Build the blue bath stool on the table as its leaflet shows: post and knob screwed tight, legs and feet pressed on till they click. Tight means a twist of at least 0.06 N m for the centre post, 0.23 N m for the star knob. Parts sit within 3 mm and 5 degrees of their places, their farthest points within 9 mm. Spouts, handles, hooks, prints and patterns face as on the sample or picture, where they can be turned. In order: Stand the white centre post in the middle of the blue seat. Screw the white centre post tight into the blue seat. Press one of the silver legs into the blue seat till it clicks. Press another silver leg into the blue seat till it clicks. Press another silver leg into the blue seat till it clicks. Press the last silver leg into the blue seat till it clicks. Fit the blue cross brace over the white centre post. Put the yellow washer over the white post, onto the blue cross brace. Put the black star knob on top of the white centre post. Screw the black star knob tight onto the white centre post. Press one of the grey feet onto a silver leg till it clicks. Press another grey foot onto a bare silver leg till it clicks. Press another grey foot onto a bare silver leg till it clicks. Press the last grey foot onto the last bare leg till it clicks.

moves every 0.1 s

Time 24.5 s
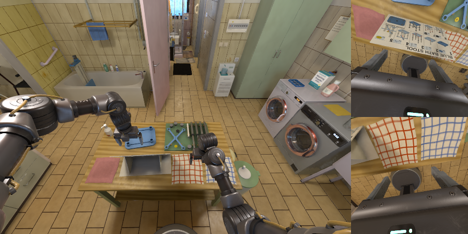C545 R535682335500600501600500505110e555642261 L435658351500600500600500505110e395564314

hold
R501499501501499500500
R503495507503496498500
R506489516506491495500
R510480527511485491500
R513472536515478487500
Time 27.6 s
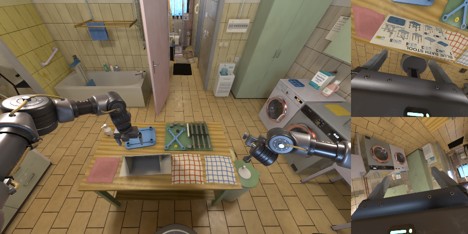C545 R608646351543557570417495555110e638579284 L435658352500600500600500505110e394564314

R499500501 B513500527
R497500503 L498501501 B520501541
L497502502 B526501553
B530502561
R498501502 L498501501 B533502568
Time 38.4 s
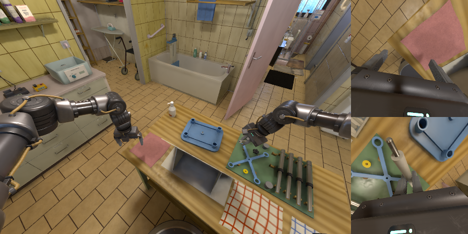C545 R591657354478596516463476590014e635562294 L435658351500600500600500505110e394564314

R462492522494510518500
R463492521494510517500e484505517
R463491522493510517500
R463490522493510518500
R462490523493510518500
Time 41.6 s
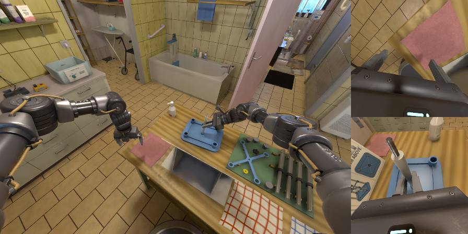C545 R541658386421559516520500598014e597586316 L435658351500600500600500505110e395564314

hold
hold
hold
hold
R505495499
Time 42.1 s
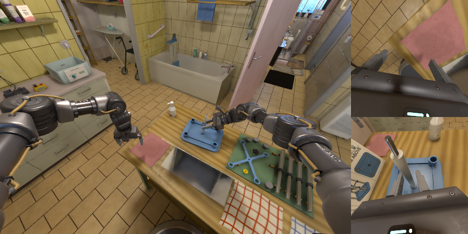C545 R541658386421559516520500598033e597586316 L435658351500600500600500505110e394564314

R516487497500500499500
R521483498500498495500
R518484500501495489500
R508487502501492483500
R502488502501491480500
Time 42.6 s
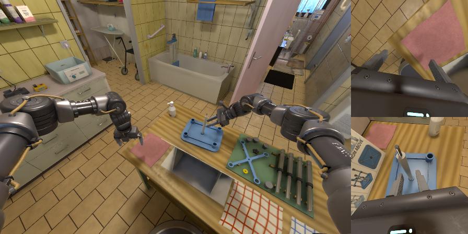C545 R548652386430571511513496599033e601577317 L435658351500600500600500505110e394564314

R499489501500491480500
R498490499500490480500
R498490499500491480500
R497489499501491480500
R496489499501491480500
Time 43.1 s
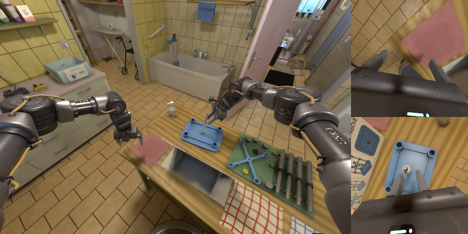C545 R547647386456590503496494600033e590564324 L435658351500600500600500505110e394564314

R496489499500491480500e466473511
R496489500500491480500
R497488499500491480500
R496488499501491480500
R496489498501491481500
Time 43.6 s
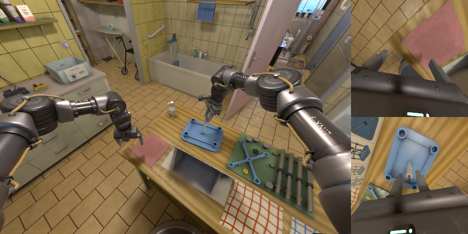C545 R545642385487599500479497598033e574552328 L435658351500600500600500505110e395564314

R496495499500492484500
R496506499500495489500
R496512499
R498510499
hold
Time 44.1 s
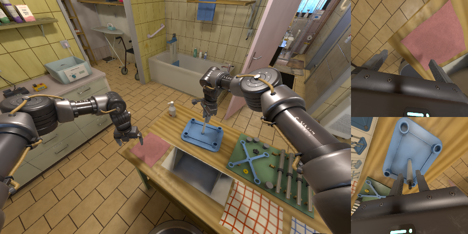C545 R544644385500600500473500596033e562553329 L435658351500600500600500505110e394564314

R501500500500500500500
hold
hold
R500500500500483500497
R500500500500465499496
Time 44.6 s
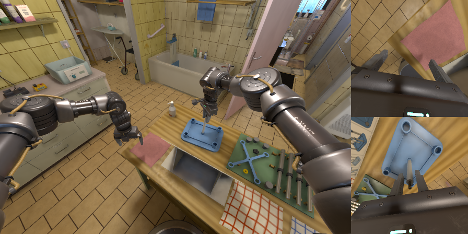C545 R544644385500600500461500592029e562553329 L435658351500600500600500505110e395564314

R500500500500450499500e499498499
R499500500500443500497e501500500
R500500500500439500500e503503500
R500500500500438500497
R500500500500439499500e500501500
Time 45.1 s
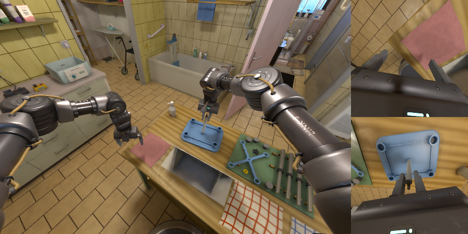C545 R544644385500600500405500531023e562552329 L435658351500600500600500505110e394564314

R500500500500438499500
R500499499500438499500e501501501
R500499500499438500500
R501500500499439500500e500503500
R500501499500439500497e503502501
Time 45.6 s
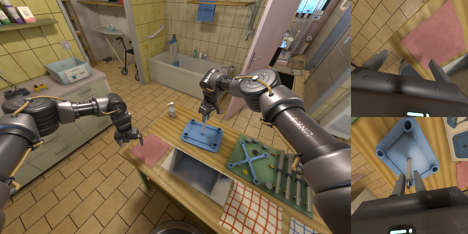C545 R544645385500600500431500428023e561552329 L435659351500600500600500505110e395564314

R500500499500439500500
R500499500500438499500e500498500
R500501499500438499500
R499499501500439500500e501496501
R500498501500444500500
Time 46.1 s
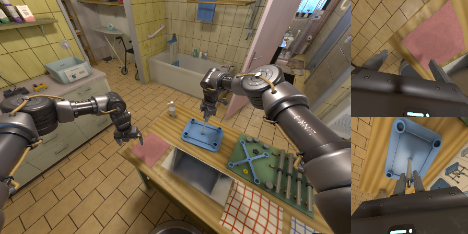C545 R544644385499600500525500403020e563550329 L435658351500600500600500505110e395564314

R500500500500452500500
R500500499500471499500
R500500499500488500500
hold
R500500501500500500497
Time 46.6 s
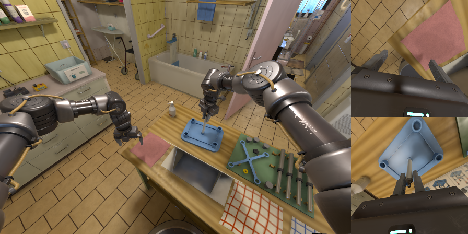C545 R544644385499600500557500418020e563548329 L435658351500600500600500505110e394564314

R500500500500500500496
hold
R500499500500500500497
hold
hold
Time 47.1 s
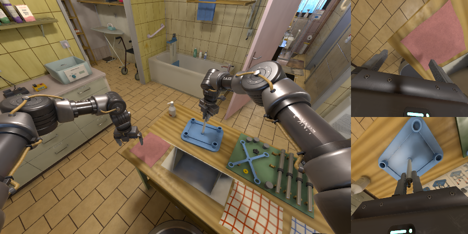C545 R544644385499600500557500418015e562548329 L435658351500600500600500505110e394564314

R500499500500503500500
R500499500500517500500
R500499500500534500500
R500499500501549500500
R500500499501557500500
